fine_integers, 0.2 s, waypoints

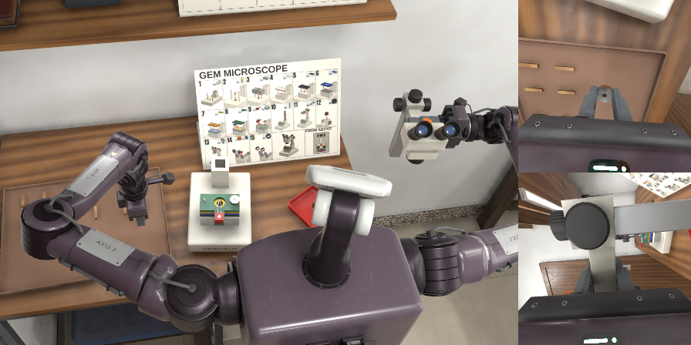R 482 -347 345, 15 99 0, 0 0 -100, 30. L 486 332 89, 1 0 -100, -100 -4 -1, 23. Base. Camera -357 224 1404, 58 -14 -81, -17 -98 4
48227,-34718,34467,-15709,1205,-1189,2974,48551,33205,8899,-22557,21752,-68,2303,0,0,0

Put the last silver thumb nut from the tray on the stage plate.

48174,-34692,34792,-15693,1209,-1185,0,48540,30621,11066,-25677,18125,-10,0,-1,18,2
